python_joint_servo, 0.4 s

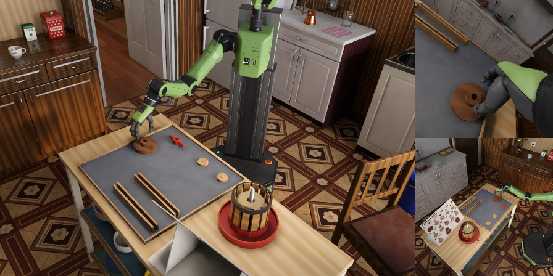R joints 56 20 61 -84 18, 706 -380 93, 0 0 -100, 85 -52 0, 59, tips 15 10 125, 23 84 126, 6 84 125, -10 40 66. Torso joints 605. Base. Camera 1971 236 1093, -78 -19 -59, -26 96 3
arm.servo_j([0.984, 0.344, 1.073, -1.462, 0.318])
arm.gripper.move(0.059)
arm.move_thumb(0.015, 0.010, 0.125)
arm.move_index(0.023, 0.084, 0.126)
arm.move_middle(0.006, 0.084, 0.125)
arm.move_ring(-0.010, 0.040, 0.066)
torso.move(0.605)
base.move(0.000, 0.000, 0.000)

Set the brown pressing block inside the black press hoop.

arm.servo_j([0.985, 0.342, 1.071, -1.462, 0.317])
arm.gripper.move(0.060)
arm.move_thumb(0.015, 0.009, 0.125)
arm.move_middle(0.006, 0.085, 0.125)
arm.move_ring(-0.010, 0.040, 0.065)
base.move(0.000, 0.000, 0.004)
